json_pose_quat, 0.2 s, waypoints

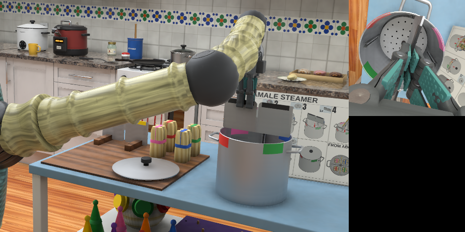R 732 -495 282, 0 0 -100, 97 23 0, 2. Camera -543 -1225 566, 77 60 -23, 63 -78 5
{"arm": {"position": [0.732, -0.495, 0.282], "rotation": [0.002, 0.620, 0.784, 0.001], "gripper": 0.002}}

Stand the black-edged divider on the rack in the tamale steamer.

{"arm": {"position": [0.732, -0.495, 0.242], "rotation": [0.004, 0.621, 0.784, 0.003], "gripper": 0.000}}
